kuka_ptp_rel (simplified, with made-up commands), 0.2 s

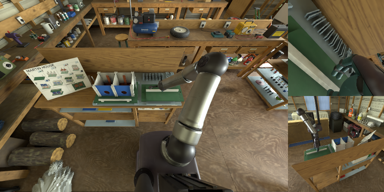R joints 23 51 31 108 -127 34 104, 591 -23 78, 5 -26 -96, 100 1 5, 31, tips 15 24 124, 24 69 125, 7 69 125, -10 40 66, -21 39 60. Torso joints 795. Base. Head 0 56. Camera 14 153 809, 56 0 -83, 0 -100 0

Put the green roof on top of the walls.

PTP_REL {A1 0.03, A2 2.07, A3 0.00, A4 -0.54, A5 -2.11, A6 1.02, A7 1.32}
GRIP(30.8)
